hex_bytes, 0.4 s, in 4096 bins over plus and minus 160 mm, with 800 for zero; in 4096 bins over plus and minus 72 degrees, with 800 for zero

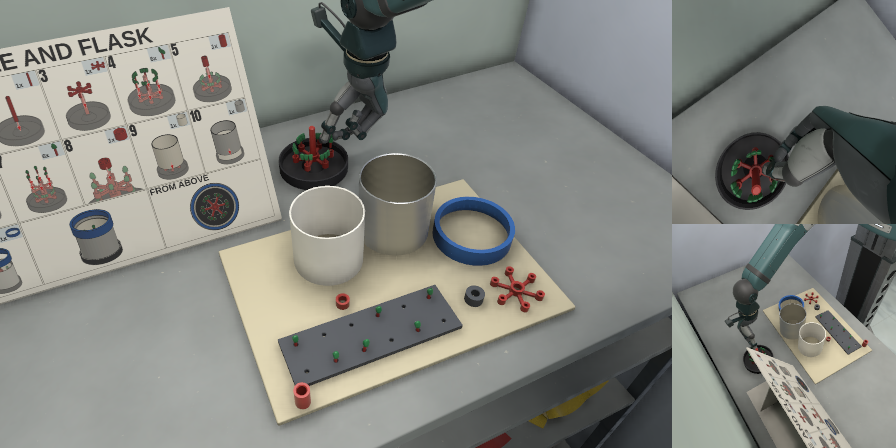R 0 527 702, -55 79 -26, 68 61 41, 1, tips 21 24 125, 20 40 113, 6 40 63. Base. Camera 573, 0 72 70, 100 1 0

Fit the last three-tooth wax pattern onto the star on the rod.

7EF8408537FF80880AFFC800800800800800800800800800800800800
